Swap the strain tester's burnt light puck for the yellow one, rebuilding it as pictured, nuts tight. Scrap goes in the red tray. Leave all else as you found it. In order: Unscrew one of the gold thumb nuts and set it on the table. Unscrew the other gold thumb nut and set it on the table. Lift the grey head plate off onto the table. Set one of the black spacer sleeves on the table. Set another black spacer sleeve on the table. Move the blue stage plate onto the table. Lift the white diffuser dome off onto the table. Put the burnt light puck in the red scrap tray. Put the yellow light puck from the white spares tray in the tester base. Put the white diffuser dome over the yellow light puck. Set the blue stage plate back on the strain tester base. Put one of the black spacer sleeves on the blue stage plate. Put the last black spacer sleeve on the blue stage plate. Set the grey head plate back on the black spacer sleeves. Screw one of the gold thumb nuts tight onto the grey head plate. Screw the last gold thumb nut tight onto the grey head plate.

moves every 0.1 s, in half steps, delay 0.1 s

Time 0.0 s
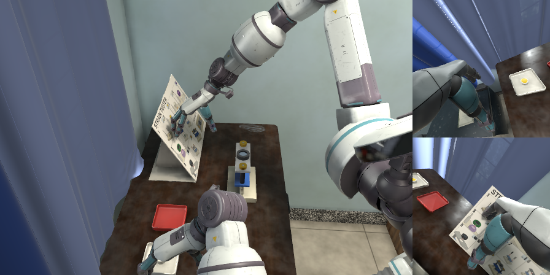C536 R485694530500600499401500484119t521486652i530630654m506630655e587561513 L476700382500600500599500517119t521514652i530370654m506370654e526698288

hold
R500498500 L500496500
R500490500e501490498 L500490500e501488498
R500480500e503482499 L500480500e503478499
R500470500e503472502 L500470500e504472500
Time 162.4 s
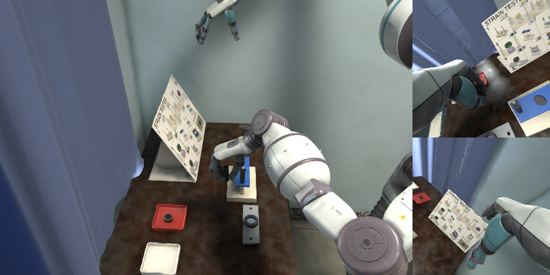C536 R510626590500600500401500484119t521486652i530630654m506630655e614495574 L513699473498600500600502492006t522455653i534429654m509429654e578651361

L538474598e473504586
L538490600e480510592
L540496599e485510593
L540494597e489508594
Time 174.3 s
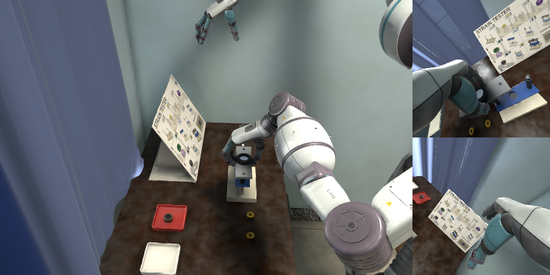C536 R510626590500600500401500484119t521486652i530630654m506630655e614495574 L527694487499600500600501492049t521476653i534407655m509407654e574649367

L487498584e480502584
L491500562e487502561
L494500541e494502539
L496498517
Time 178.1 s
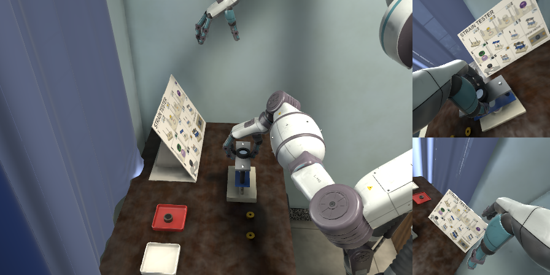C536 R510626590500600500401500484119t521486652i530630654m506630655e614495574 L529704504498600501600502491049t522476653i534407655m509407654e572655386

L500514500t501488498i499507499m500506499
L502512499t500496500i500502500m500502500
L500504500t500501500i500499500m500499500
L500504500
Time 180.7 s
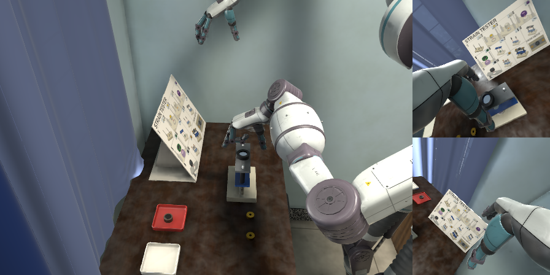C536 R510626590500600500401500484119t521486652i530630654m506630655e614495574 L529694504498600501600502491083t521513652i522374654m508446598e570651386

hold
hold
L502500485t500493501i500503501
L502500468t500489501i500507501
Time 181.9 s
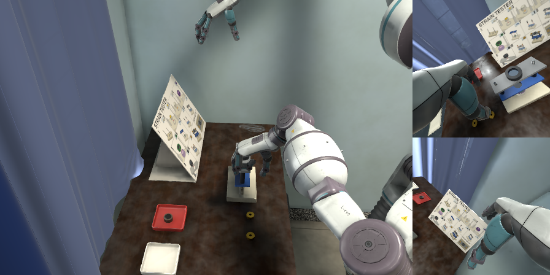C536 R510626590500600500401500484119t521486652i530630654m506630655e614495574 L532701472498600501600502491042t521484653i522399655m508446593e580651357

L503590462t500491500i500511500e538526470
L502588468t500493500i500505500e536528478
L503582472t500498500i500504500e531526484
L503566479t500498500e524520490
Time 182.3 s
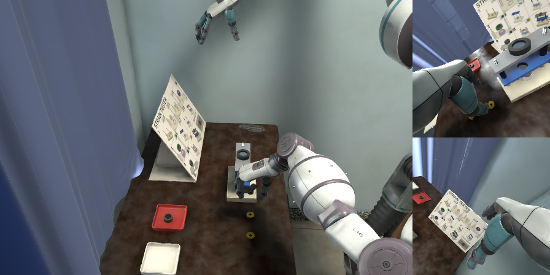C536 R510626590500600500401500484119t521486652i530630654m506630655e614495574 L533720464499600500600501491026t521474653i522409655m508446593e588656350

L500548484i501506499m500500499e519514493
L499532490t501500500i500501500m500499500e514510496
L501518496t500499500e506504498
L502506499m500500501
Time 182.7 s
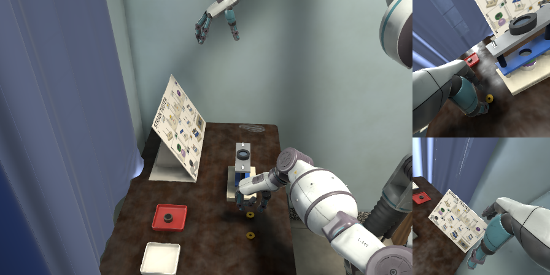C536 R510626590500600500401500484119t521486652i530630654m506630655e614495574 L533729461498600500600502491024t522474653i522412655m508446592e592660348

hold
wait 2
L501510504
L500520508
L500530508
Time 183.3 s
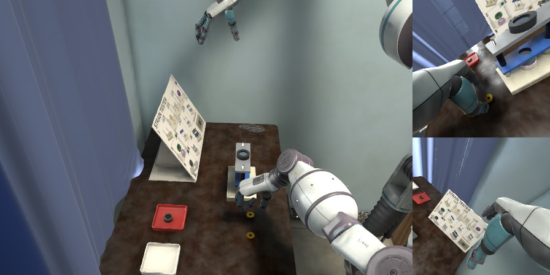C536 R510626590500600500401500484119t521486652i530630654m506630655e614495574 L533730461498600500600502491024t521473653i522411655m508446593e593660348

L499534504t500498500i500503500
L501530502t500495500i501506500
L500522500t500495500
L500512500t500495500i501506500
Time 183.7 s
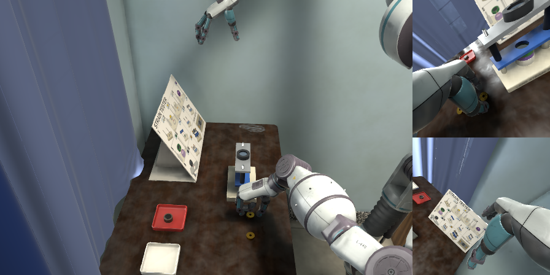C536 R510626590500600500401500484119t521486652i530630654m506630655e614495574 L533737463499600500600501491021t522471653i523413655m508446593e594663350

Lt500496500i500506500
Lt500496500i500505500
Lt500496500i500506500
Lt499496500i500503500
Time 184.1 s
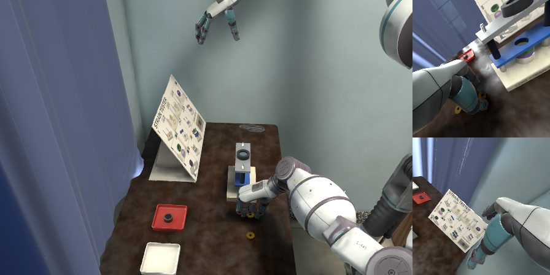C536 R510626590500600500401500484119t521486652i530630654m506630655e614495574 L533738463498600500600502491012t522466653i523421655m508446593e595664351

Lt500496499i501505499m500500499
Lt501491498i502510497m500500496
Lt501487496i502515495
L500498500m500500496
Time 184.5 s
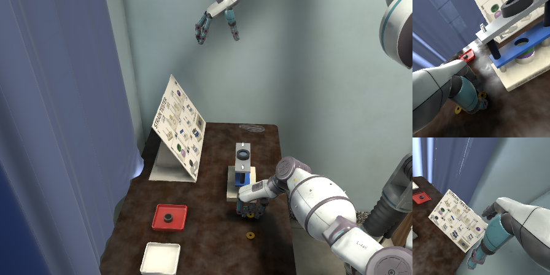C536 R510626590500600500401500484119t521486652i530630654m506630655e614495574 L533738463498600500600502491010t521464653i524422655m508446592e595664351

L500484500t502485496i502515496m500500496e491490498
L500466500i502514496m500500496e487484497
L499446504m500500496e483480498
L498434509m500500496e480478501
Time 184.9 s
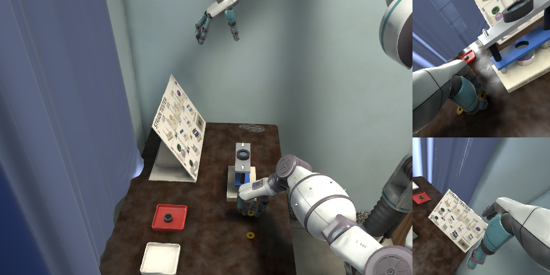C536 R510626590500600500401500484119t521486652i530630654m506630655e614495574 L533735463498600500600502491009t521464653i524424655m508446587e593662350

L496420517e471474508
L494408524m500500496e465470515
L493404529e462470522
L492404531m500499497e461468527
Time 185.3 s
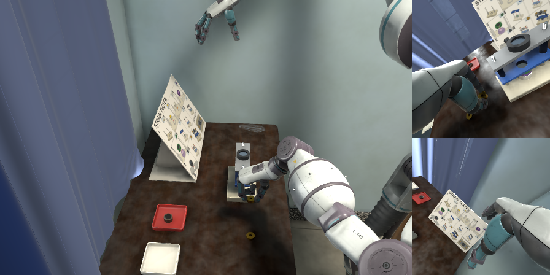C536 R510626590500600500401500484119t521486652i530630654m506630655e614495574 L532718466498600501600502491009t521464653i524424655m508446582e588657351

L491408537e458470536
L489414544e456472546
L487436553498498499500e459480556
L486458557e464486561
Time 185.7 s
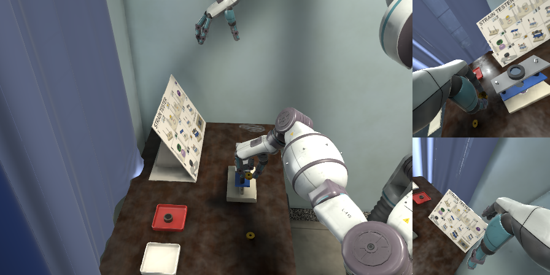C536 R510626590500600500401500484119t521486652i530630654m506630655e614495574 L530698474498600501600502492010t521464653i524424655m508445579e579651357

L488476551
L493490535
L496496516
L499498504
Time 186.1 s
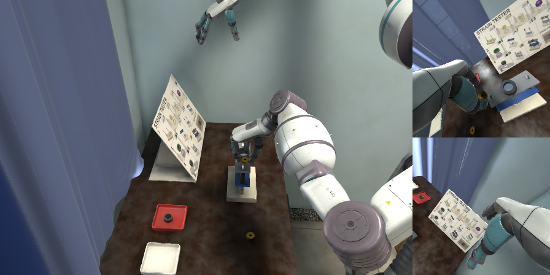C536 R510626591500600500401500484119t521486652i530630654m506630655e614495574 L527692484499600500600501492010t521464653i524424655m508445579e574649368

hold
hold
hold
hold
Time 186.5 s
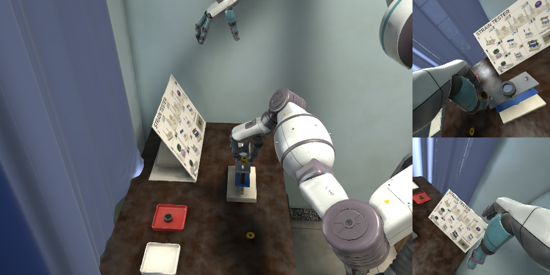C536 R510626590500600500401500484119t521486652i530630654m506630655e614495574 L527692485499600500600501492010t521464653i524424655m508445579e573649369

hold
hold
hold
L499504502
L497508505
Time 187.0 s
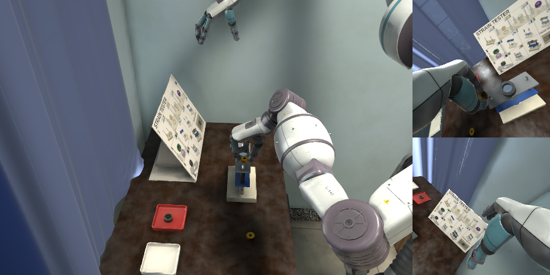C536 R510626590500600500401500484119t521486652i530630654m506630655e614495574 L527692485499600500600501492010t521464653i524424655m508445579e573649369

L498510507
L499510504t503485496m500499499
L499510504
L499510504
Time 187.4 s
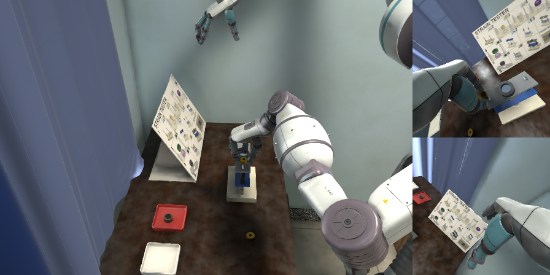C536 R510626590500600500401500484119t521486652i530630654m506630655e614495574 L527694486499600500600501492010t522464653i524424655m508444579e574650370

L499510504
L499510504
L499510502
L501510502
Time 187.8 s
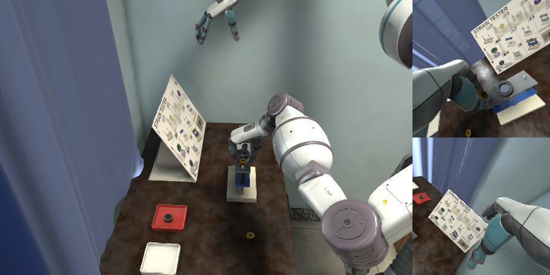C536 R510626590500600500401500484119t521486652i530630654m506630655e614495574 L527697487499600500600501492010t522464653i524424655m508444579e574651371

L500510500
L500510500
L499510498e501498498
L500510500e501498498
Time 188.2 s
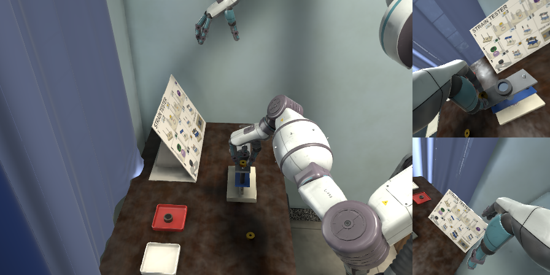C536 R510626590500600500401500484119t521486652i530630654m506630655e614495574 L527699487499600500600501492010t522464653i524424655m508444579e575652371

L500510500e501500498
L500512500
hold
L500500500
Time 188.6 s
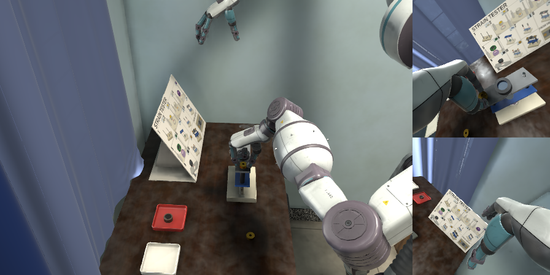C536 R510626590500600500401500484119t521486652i530630654m506630655e614495574 L527701487499600500600501492010t522464653i524424655m508444579e575652371

hold
hold
hold
hold
hold
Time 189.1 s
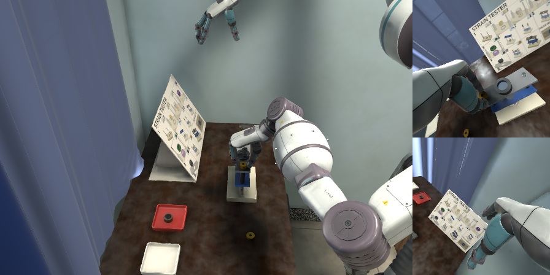C536 R510626590500600500401500484119t521486652i530630654m506630655e614495574 L527700487499600500600501492010t522464653i524424655m508444579e575652371

L500504500t501491498i501508498
L500506500t500498500i500501500
Lt500501500i500499500
L501504498
L507504486t500501500i500499500
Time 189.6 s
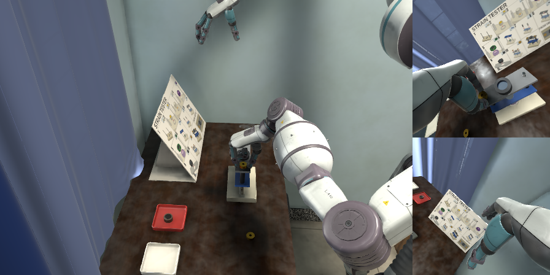C536 R510626590500600500401500484119t521486652i530630654m506630655e614495574 L527701487499600500600501492013t522466653i523422655m508444579e575652371

L511502479t500501500
L513500509t500503500i499498499
L510500545i500500499e488504542
L491500546t500501500e486496543
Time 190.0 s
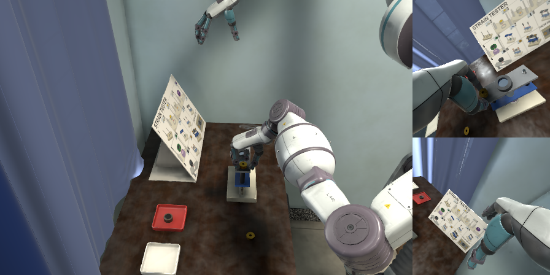C536 R510626590500600500401500484119t521486652i530630654m506630655e614495574 L528701487498600500600502493017t522467653i522416656m508444579e576653369

L472500520e490492517
L471498476t500499500i500499500m500501505e500490477
L488500445m500500507e511494448
L510498450m500499505e515498453
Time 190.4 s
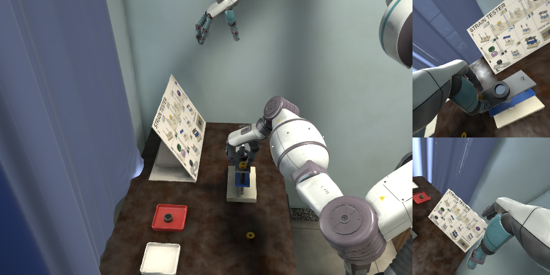C536 R510627591500600499401500484119t521486652i530630654m506630655e614495574 L525701488499600500600501492020t526471654i523418655m509444581e574652373

L525500477t495494499m500500503e510504477
L525502525m500500502e499510519
L511502557t500499500m500500503e488510551
L488500551e487500545
